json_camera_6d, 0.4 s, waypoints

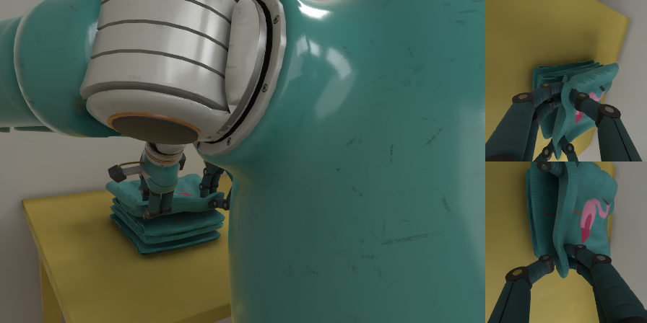R -64 70 825, -53 59 61, -39 -81 44, 2, tips 0 -15 144, 12 3 148, -12 5 146. L -174 78 757, -31 62 72, -41 -77 49, 2, tips 0 10 146, 12 -10 146, -12 -8 147. Base. Camera 1138, 7 -96 -25
{"right": {"position": [-0.064, 0.070, 0.825], "rotation": [-0.754, 0.004, -0.657, -0.391, -0.806, 0.444], "gripper": 0.002, "thumb": [0.000, -0.015, 0.144], "index": [0.012, 0.003, 0.148], "middle": [-0.012, 0.005, 0.146]}, "left": {"position": [-0.174, 0.078, 0.757], "rotation": [-0.857, 0.144, -0.496, -0.411, -0.772, 0.486], "gripper": 0.002, "thumb": [0.000, 0.010, 0.146], "index": [0.012, -0.010, 0.146], "middle": [-0.012, -0.008, 0.147]}, "base": [0.000, 0.000, 0.000]}

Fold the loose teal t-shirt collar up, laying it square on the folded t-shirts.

{"right": {"position": [-0.060, 0.081, 0.822], "rotation": [-0.754, 0.004, -0.657, -0.391, -0.806, 0.444], "gripper": 0.000, "thumb": [0.000, 0.011, 0.131], "index": [0.012, -0.020, 0.135], "middle": [-0.012, -0.014, 0.136]}, "left": {"position": [-0.170, 0.090, 0.754], "rotation": [-0.856, 0.139, -0.497, -0.412, -0.765, 0.496], "gripper": 0.000, "thumb": [0.000, -0.018, 0.129], "index": [0.012, 0.010, 0.136], "middle": [-0.012, 0.016, 0.135]}, "base": [0.000, 0.000, 0.000]}
